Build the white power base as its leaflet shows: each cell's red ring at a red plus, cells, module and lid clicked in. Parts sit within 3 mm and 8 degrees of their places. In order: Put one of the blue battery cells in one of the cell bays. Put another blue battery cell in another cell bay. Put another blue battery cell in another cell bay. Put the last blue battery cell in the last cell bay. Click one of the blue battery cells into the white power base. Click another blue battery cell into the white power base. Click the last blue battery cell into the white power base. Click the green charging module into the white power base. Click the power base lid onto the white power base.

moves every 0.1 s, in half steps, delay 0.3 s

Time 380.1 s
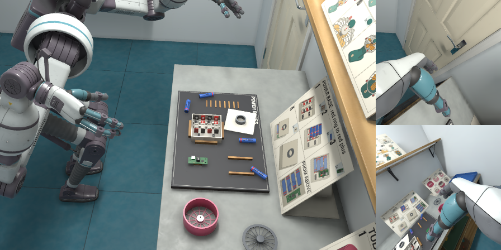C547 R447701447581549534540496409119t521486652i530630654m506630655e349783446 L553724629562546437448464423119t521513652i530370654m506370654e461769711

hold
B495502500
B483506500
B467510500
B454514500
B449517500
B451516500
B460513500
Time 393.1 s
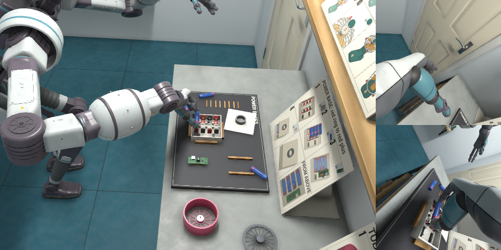C547 R512770514556583500503498600039t522517653i521597654m508555579e390711428 L524724635562546437448464423119t521514652i530370654m506370654e431768717

R499506497
R501510496
R501510496501500498500
R499510497
R498510499
R500510500
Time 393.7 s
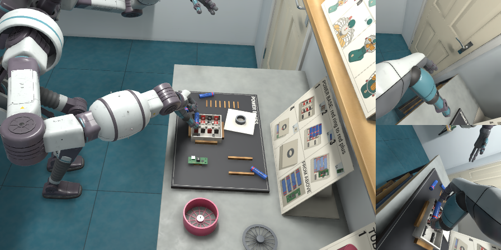C547 R512771514556583500503498600039t522517653i521597654m508555579e390711428 L524724635562546437448464423119t521514652i530370654m506370654e431768717

R500510500
R500500500
hold
hold
hold
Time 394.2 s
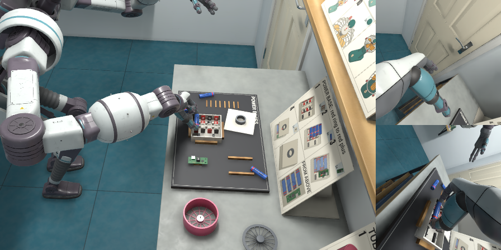C547 R512773513557582500503497600039t522517653i521597654m508555579e390712428 L524724635562546437448464423119t521514652i530370654m506370654e431768717

R500500500
hold
Rt500510499i501490499
R501500498501500503500t500503500i500497500
Rt500499500i500501500
R500500500501500503500
Rt500499500i500501500
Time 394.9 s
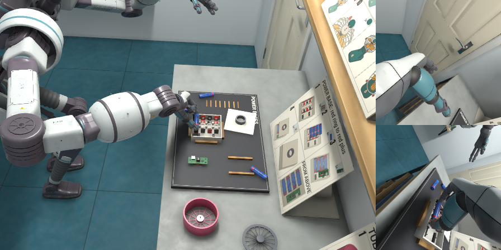C547 R512773513556583500503497600039t522517653i521597654m508555579e390712428 L524724635562546437448464423119t521514652i530370654m506370654e431768717

R502500501499500504500
Rt500497500i500503500
R502496501t500495500i501507500m500499505
R499488502499500502500i501508500m500500507
R498474506t500498500m500500507
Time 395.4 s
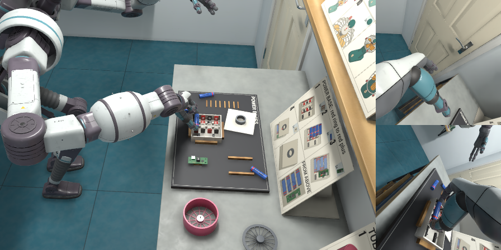C547 R512772513554584501503497600042t522515653i521599654m508555579e390711428 L524724635562546437448464423119t521514652i530370654m506370654e431768717

R494464515499502502500i500501500m500500508
R485456536500504500500i500499500m500500507
R476458556500506500500m500500505
R467472579498510499500
R463492593497512498500m500500501
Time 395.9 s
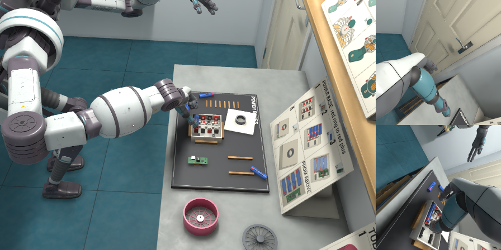C547 R511767516553585500504498600050t522510653i522607654m508554589e391710428 L524724635562546437448464423119t521514652i530370654m506370654e431768717

R463514589499512497500
R470528572499508497500
R480536547500504500500
R487536525e517506504
R496524509
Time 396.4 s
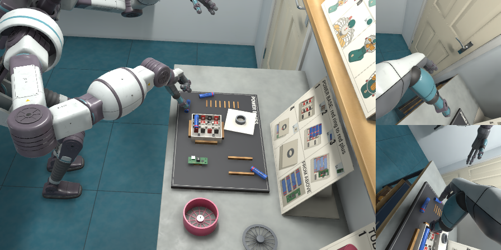C547 R503764536553584493514499599050t522510653i522606654m508555593e396705430 L524724635562546437448464423119t521514652i530370654m506370654e431768717

hold
R500500500
hold
R500502500
R503514499
